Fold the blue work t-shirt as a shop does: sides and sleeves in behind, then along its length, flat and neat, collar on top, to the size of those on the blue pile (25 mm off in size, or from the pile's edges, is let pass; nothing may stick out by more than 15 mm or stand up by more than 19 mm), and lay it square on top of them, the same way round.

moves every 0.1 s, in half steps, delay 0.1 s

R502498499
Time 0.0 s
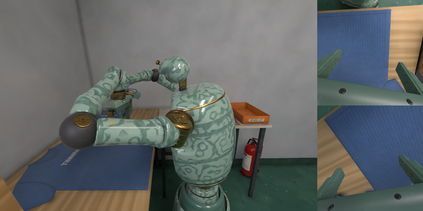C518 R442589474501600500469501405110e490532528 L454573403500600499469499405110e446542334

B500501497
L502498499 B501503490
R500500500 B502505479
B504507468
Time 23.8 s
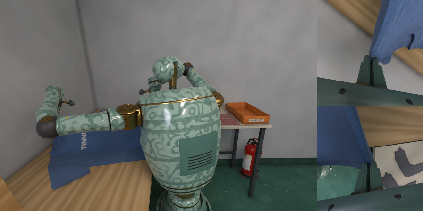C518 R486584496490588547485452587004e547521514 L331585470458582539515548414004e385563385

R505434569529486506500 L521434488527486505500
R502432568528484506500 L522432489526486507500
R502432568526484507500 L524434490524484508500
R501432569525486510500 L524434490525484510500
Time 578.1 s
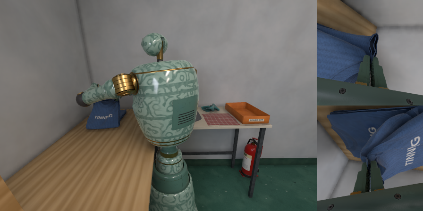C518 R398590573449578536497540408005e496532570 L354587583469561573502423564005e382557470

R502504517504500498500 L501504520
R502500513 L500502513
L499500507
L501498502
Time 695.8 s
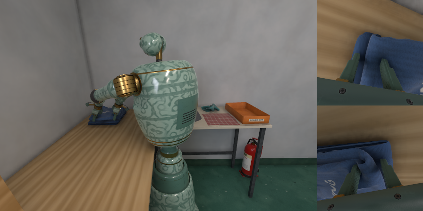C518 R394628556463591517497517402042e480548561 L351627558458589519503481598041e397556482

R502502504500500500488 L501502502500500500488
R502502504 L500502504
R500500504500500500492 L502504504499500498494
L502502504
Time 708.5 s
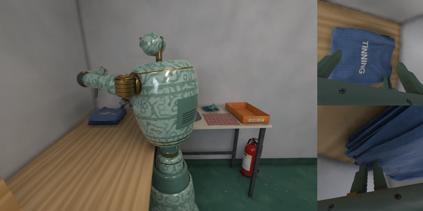C518 R396624616448575541445508417013e486556566 L367570568462584539519466592109e387527473

hold
hold
R502502499
R502504499
R502504499
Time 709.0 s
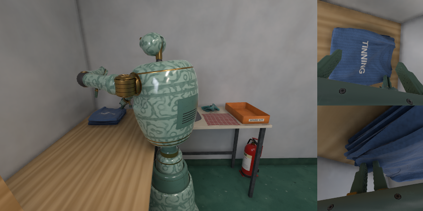C518 R396625616448575541445508417013e485557564 L367570568462584539519466592109e387527473

R500502500
hold
hold
hold
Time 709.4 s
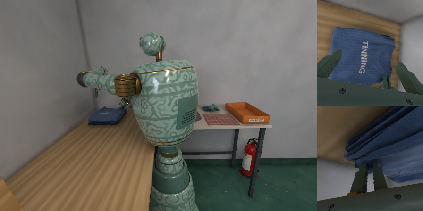C518 R396626616448575541445508417013e484557563 L367570568462584539519466592109e387527473

R502502499
R502504499
hold
R500502500
hold
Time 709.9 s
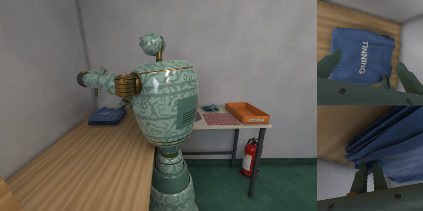C518 R396626616448575541445508417013e484558563 L367570568462584539519466592109e387527473

hold
R502504499
R503506501
hold
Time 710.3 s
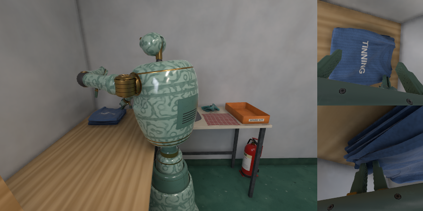C518 R396626616448575541445508417013e484558562 L367570568462584539519466592109e387527473

hold
hold
hold
R502504499
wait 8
R501502502
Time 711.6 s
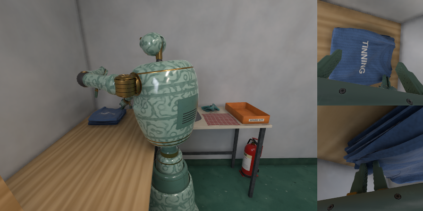C518 R396626616448575541445508417013e484558562 L367570568462584539519466592109e387527473

hold
R503500501
R504498504
R506498508
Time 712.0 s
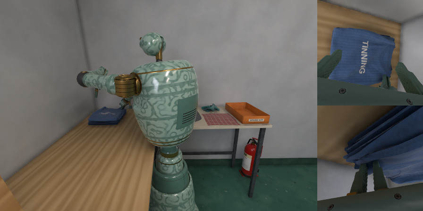C518 R396626616448575541445508417013e483558562 L367570567462584539519466592109e387527473

R507500510500500500497
R507500510503500501509
R508500507
R507498505500500500500
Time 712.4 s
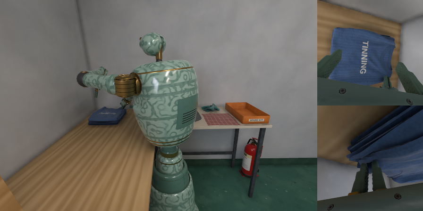C518 R397626618448575541445508417012e485558563 L367570568462584539519466592109e387527473

R504496504
R504494503
R503490501
R502488499
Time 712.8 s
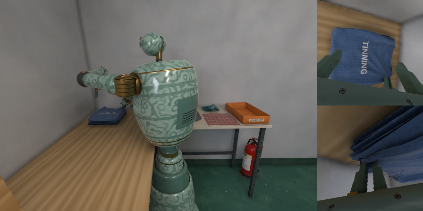C518 R398626619448575541445508417012e486557566 L367570568462584539519466592109e387527473

R500490500
R500492500
R501490497
R504480496e516474528
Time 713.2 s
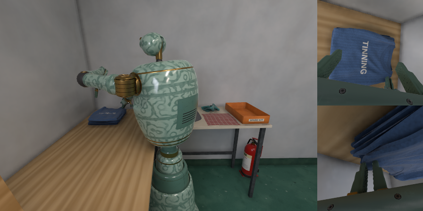C518 R398624619448575541445508417012e487556567 L367570568462584539519466592109e387527473

R510466493
R515460490
R513462491
R508476494
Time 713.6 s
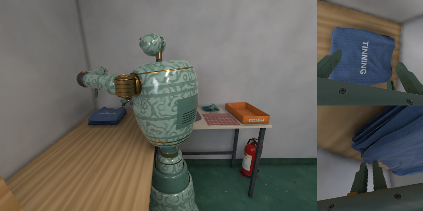C518 R399618618448575541445508417012e492549575 L367570568462584539519466592109e387527473

hold
hold
hold
R501496488499498498503
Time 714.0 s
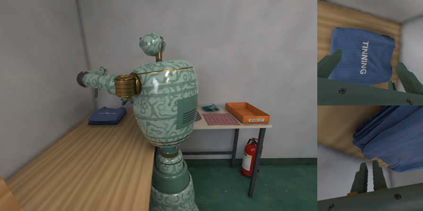C518 R400615617448575541445508417012e494547577 L367570568462584539519466592109e387527473

R500494478498494496510
R497492463496488493500
R498492450495484489509
R495490436493478486500
